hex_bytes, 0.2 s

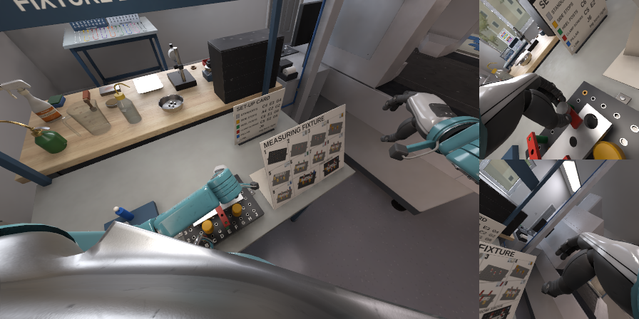R 378 276 321, 14 83 54, 20 -56 80, 65, tips 15 6 125, 24 87 125, 7 87 126. L -57 563 294, 0 100 0, 33 0 -94, 26, tips 15 -25 125, 24 -66 125, 6 -65 126. Base. Head 14 53. Camera 660, 0 80 60, 100 0 0

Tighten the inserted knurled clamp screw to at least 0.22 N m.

8008008008008008005008008008008008008008008008008027F87FE8037FE9BEE6981179D7E97FB7F47F88018027F9800800800800800
